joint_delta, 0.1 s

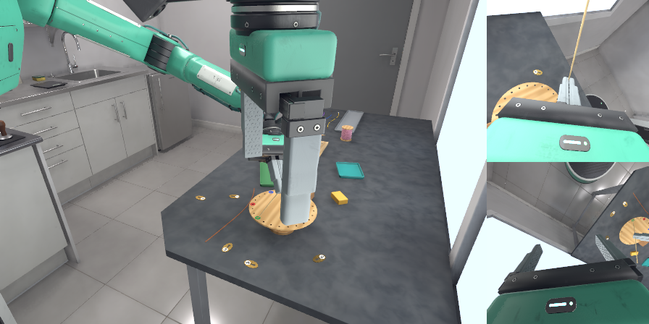R joints -33 146 9 120 125 -42 36, 489 -333 401, 0 0 -100, 0 100 0, 110. L joints 60 25 -86 77 -76 43 -41, 621 -28 182, 0 -72 -70, -96 -19 21, 0. Torso joints 900. Base. Camera 410 -565 533, 20 87 -45, 97 -24 -2

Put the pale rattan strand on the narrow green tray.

L531488493503506507527500 B500500500
